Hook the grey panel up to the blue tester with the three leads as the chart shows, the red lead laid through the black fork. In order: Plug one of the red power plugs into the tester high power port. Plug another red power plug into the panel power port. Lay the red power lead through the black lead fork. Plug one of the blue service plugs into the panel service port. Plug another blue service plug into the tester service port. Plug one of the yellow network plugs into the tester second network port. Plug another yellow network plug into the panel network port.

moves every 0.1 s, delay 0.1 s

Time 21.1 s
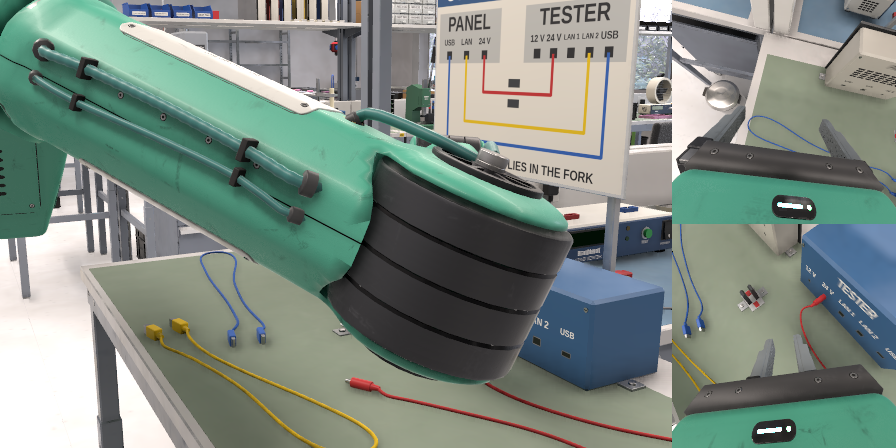C512 R528567463497579562600500505028e513521338 L451541592554579530549500413110e333527579

R491503487500481500500
R491503487500480500500
R492504487500480500500
R492505487500481500500
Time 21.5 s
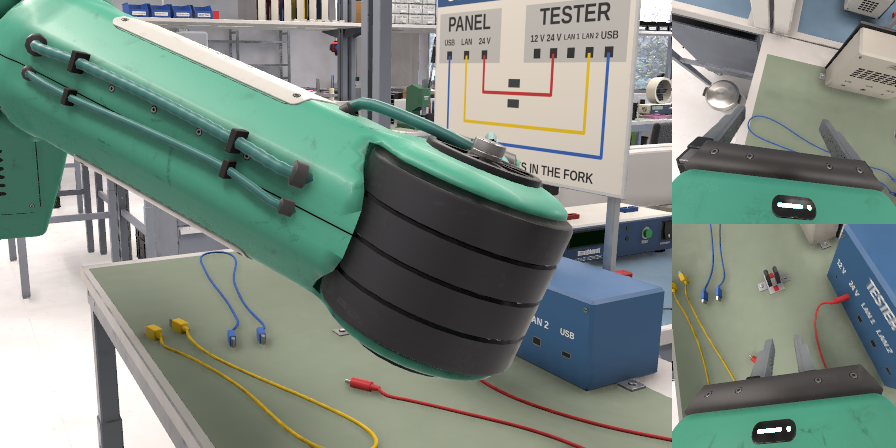C512 R524569457478579558593500536028e512521336 L451541592554579530549500413110e333527579

R492505487500481500500
R491505487500481500500
R491506487500480500500
R492507487499480500500
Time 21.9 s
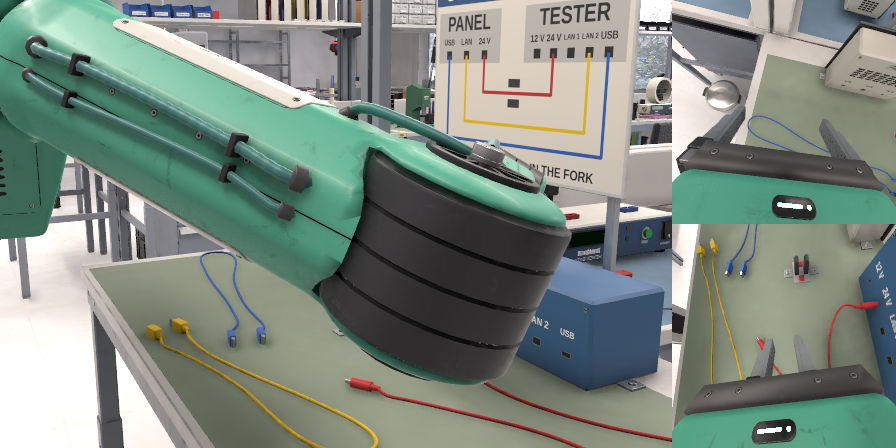C512 R521571452464579550581500558028e512522337 L451541592554579530549500413110e333527579

R492506487499481500500
R492506486500481500500
R493506486500481500500e504499506
R494505488500484500500
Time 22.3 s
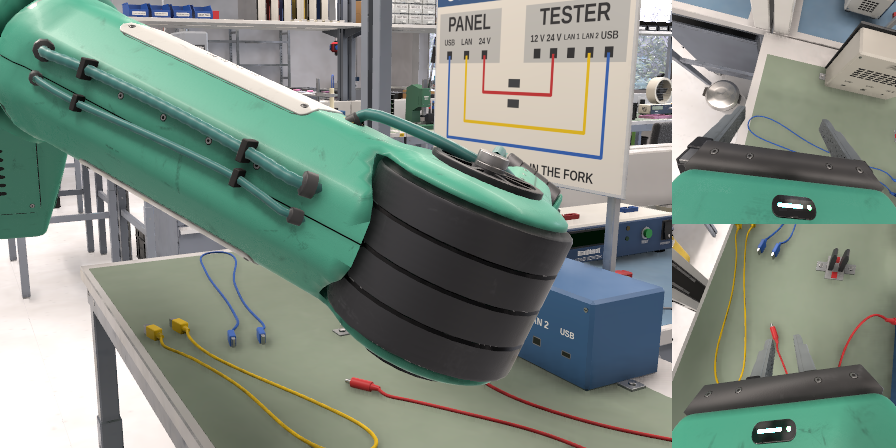C512 R518574447451579538562500579028e514522339 L451541592554579530549500413110e333527579

R495503491500488500500
R497502494500493500500
hold
hold
